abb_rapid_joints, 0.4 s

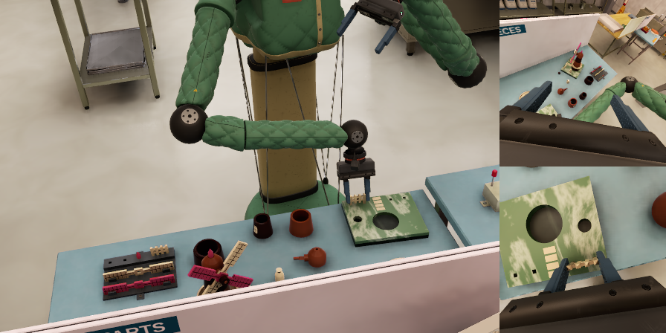R joints 59 31 -92 108 -144 82 94, 684 -23 50, 37 -6 -93, -18 -98 0, 51. L joints 56 21 -31 124 -113 88 19, 683 -35 597, 35 -74 -57, -85 -50 13, 110. Torso joints 841. Base. Camera 1935 -626 1269, -77 16 -61, 27 96 -8
T_ROB_R: MoveAbsJ [59.0,30.9,-92.5,108.4,-144.4,82.3,94.2], vmax, fine, tool0;
T_ROB_R: g_MoveTo 50.7;
T_ROB_L: MoveAbsJ [56.0,21.1,-31.3,124.0,-112.7,88.4,18.9], vmax, fine, tool0;
T_ROB_L: g_MoveTo 110.0;
Set_torso [841.0];
Set_base [0.0,0.0,0.0];

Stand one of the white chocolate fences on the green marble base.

T_ROB_R: MoveAbsJ [58.8,30.8,-92.6,107.9,-144.6,81.9,94.0], vmax, fine, tool0;
T_ROB_R: g_MoveTo 49.0;
